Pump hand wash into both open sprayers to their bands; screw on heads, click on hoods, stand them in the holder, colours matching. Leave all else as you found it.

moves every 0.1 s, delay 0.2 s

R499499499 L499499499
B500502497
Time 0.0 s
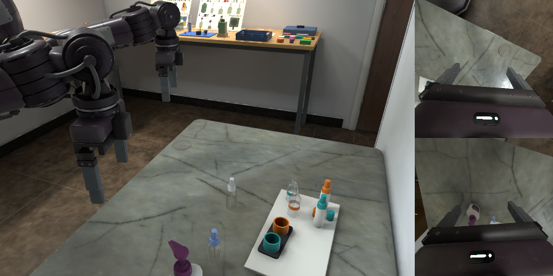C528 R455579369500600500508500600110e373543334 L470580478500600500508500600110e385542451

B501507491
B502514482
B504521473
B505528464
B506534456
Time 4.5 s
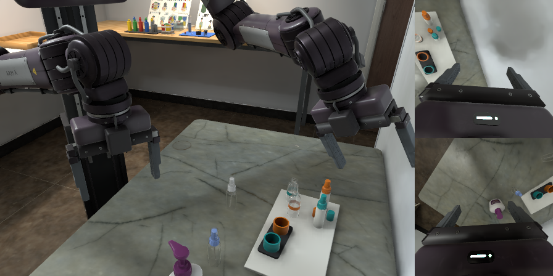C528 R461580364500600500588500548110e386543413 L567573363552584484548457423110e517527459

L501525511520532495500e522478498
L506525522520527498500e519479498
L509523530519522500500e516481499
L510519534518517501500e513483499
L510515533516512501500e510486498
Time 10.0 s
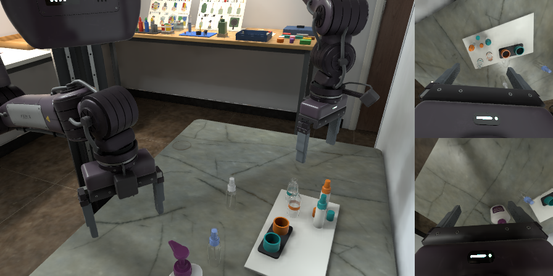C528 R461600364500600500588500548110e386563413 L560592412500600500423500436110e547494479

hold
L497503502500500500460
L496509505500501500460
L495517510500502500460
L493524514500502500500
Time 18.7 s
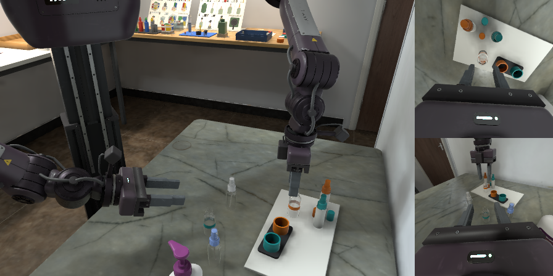C528 R484611394593526526527500404048e373537364 L551618411500600500481500402043e545507473

R505531501
R502519502 L499499500500500500500
R501508500
hold
hold
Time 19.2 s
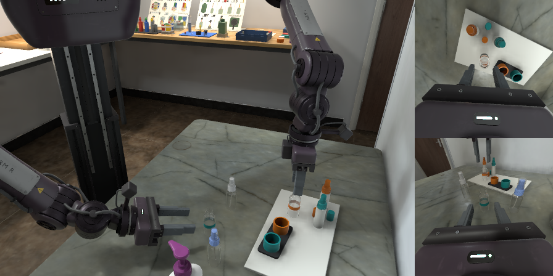C528 R488629395593526526527500404048e380547374 L552617411500600500483500402043e545507473

hold
hold
R502501502 L499505500
R507502503500500499500 L499512500
R513503505 L498519500
R517505506 L499523501
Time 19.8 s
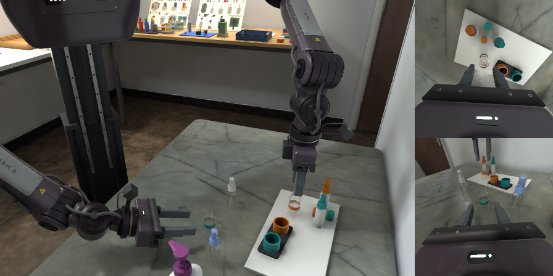C528 R489630395593526526527500404048e381548376 L552619411500600500482500402043e545508472

R518505506 L499521501
R516504505 L499515501
R513503504 L498507500
R509501503
hold
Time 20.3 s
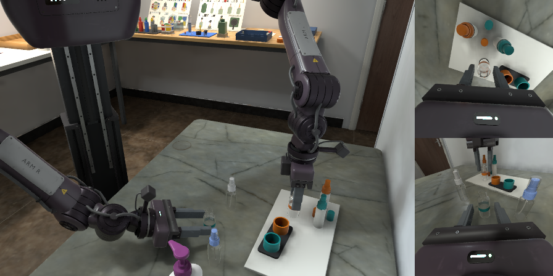C528 R498633398593526526527500404048e390551382 L552630411500600500482500402043e543513468

R500499501
R499500500499500500472 L498498500500500500477
hold
R498499501 L499499501
hold
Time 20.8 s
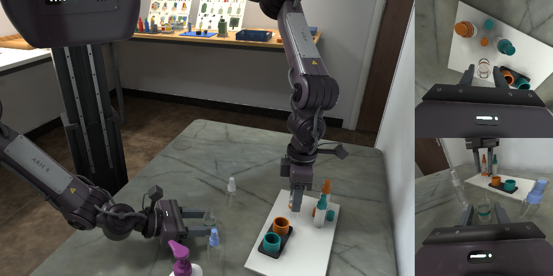C528 R500633399593526526527499404048e391552383 L552630411500600500482500402043e543513468

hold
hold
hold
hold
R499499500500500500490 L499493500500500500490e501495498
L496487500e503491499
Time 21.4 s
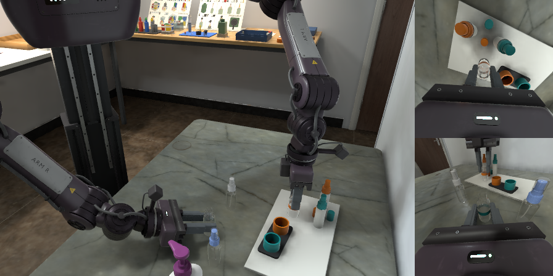C528 R500633399593526526527499404028e391552383 L552630411500600500482500402028e543513469

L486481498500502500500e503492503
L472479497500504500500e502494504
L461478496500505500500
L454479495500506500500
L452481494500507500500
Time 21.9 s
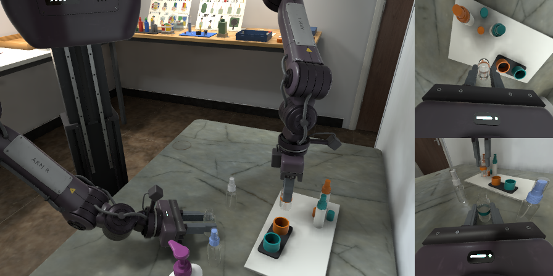C528 R500633399593526526527499404028e391551383 L541620409500600499477500403028e545508471

L452481494500507500500
L452481494501507500500
L452483496501507500500
L452493502500508500500e496504482
L453506509500508500500e495508484
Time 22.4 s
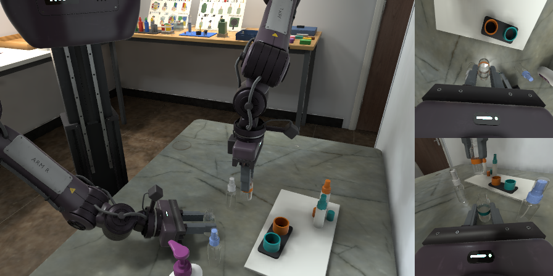C528 R500633399593526526527499404028e391552383 L515610406500600500465500406028e544509466

L460519516500508500500e494514489
L467529521500507501500e493517494
L475532519500506501500
L482530515500504500500
L490525508
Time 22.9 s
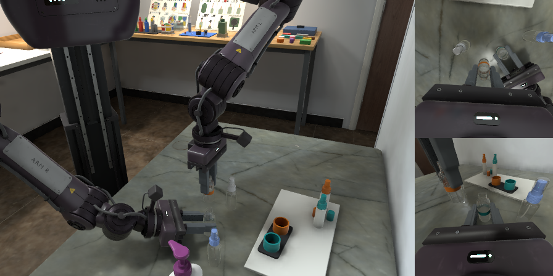C528 R500633399593526526527499404028e391552383 L495621414500600500452500412028e541516461

L496519503499501500500
L499513501
L499508500
L499504500
hold
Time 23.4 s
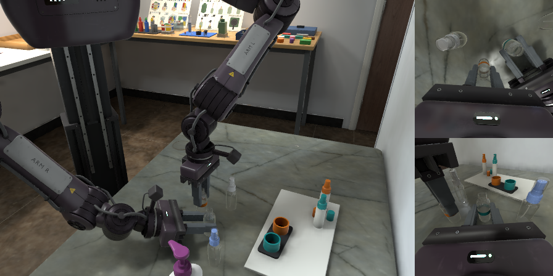C528 R500633399593526526527499404028e391552383 L493632416500600500450500413028e538521460

hold
L499500501500500500513
hold
hold
hold
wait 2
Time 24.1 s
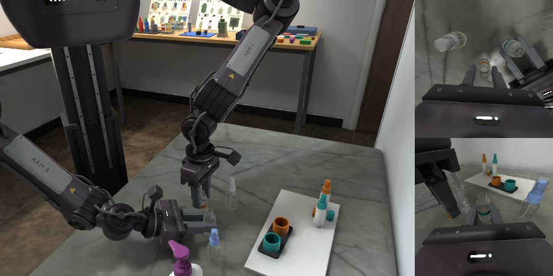C528 R500633399593526526527500404028e391552383 L493632416500600500450500413041e538521460

R499496500 L499495500
R499491500 L499489500
R495486496501502501500 L499480499
R487483490503507503500 L499471499
R479484483504513506500 L497469490500494500460
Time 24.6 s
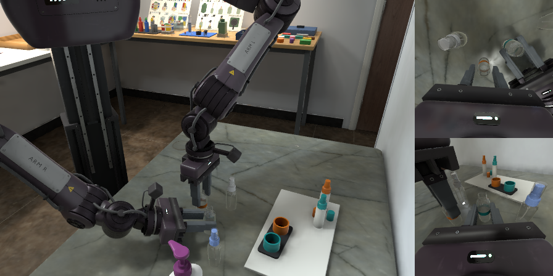C528 R500630398593527525526500403028e388550379 L493627416500600499450499413041e540519461

R474487477505517508500 L496473476500485499500
R472490473506519509500e470487484 L495478465501478499500
R471491472506520509500e471488487 L494482460501476500500
R470492473506520509500e471489491 L495483458500475500500
R470492474506519509500 L495482459500475500500e487496468
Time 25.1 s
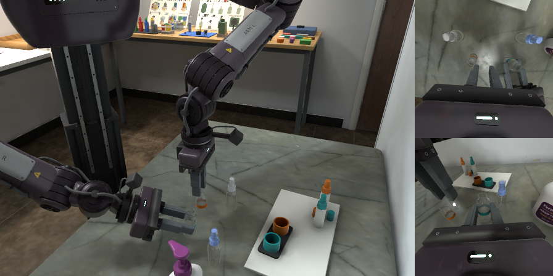C528 R486623385592540498493511401028e371542369 L491614402500600500477500403009e538517452

R470491476505519509500 L494482459500475500500e487487464
R471492476505519509500 L495482459500475500500e485481462
R475493480505516508500 L495482458500475500500e483478463
R483495487503511505500 L495482459500475500500e481482467
R491497493501506503500 L496482459499474500500e479484469
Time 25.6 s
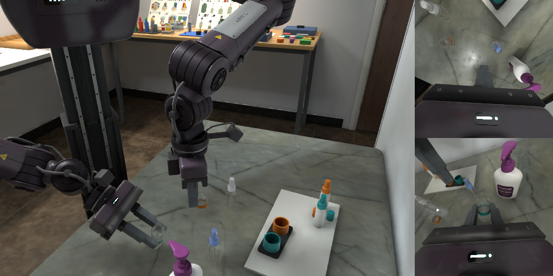C528 R470619371578556473457517411028e357537366 L489604378500600500525500403000e530510433

R496499498 L496482459499475500500e476486470
L496483460500476500500e473487471
R500499501500500500500 L496483462500476500500e472487474
R500499501 L496486468500480499500e472489478
L497490479499487499500e480490485
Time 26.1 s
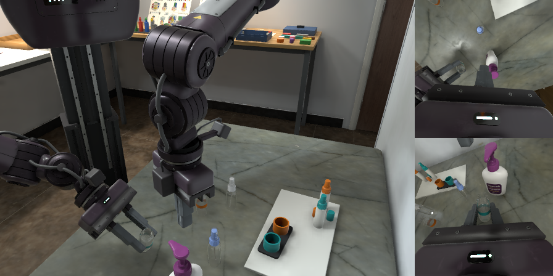C528 R468618369575559470452517414028e356536366 L487595355500600500567501426000e517501418

L499494489499493500500e488492491
hold
L500498501500499500500
hold
hold
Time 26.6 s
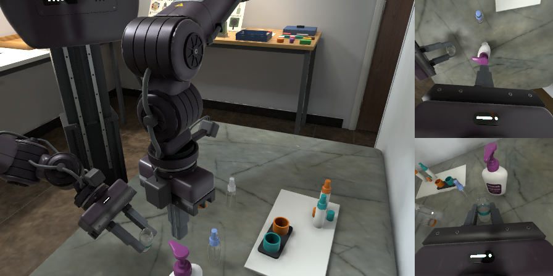C528 R468618369575559470452517414028e356536366 L486592349500600500577500436000e512498413

hold
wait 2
R501500502 L501500503
hold
L501499502
hold
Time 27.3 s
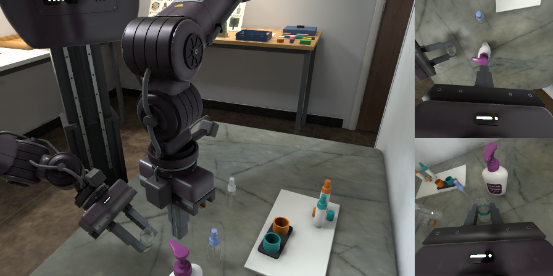C528 R468619369575559470452517414028e356536366 L486592349500600500577500436000e512498413

hold
R504499497498502499500 L500503501
R508499493495504499500 L500509501
R512500489492507498500 L500514502
R514500485490509497500 L500516502
R515499485491508497500 L500515502
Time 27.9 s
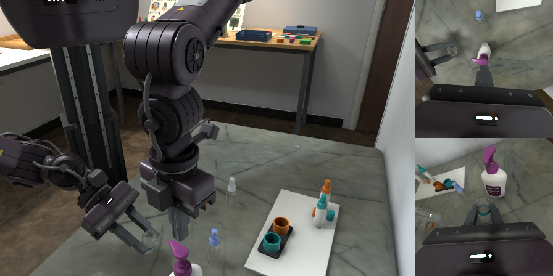C528 R470619368575557466450515415028e358538367 L486594349500600500577500436000e511499413

R514498486493506498500 L500510502
R513499487496503499500 L500505502
R512499488
R509499491
R506499495
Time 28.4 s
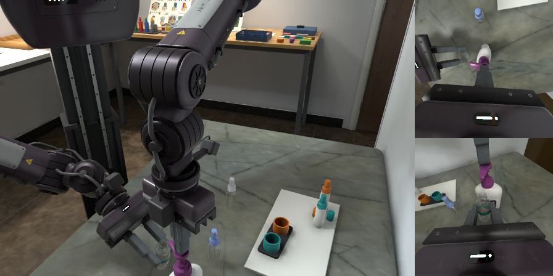C528 R478619358572548449440506420028e368544370 L486601349500600500577500436000e510503413

R503499497
hold
hold
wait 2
L500504501
L500509501
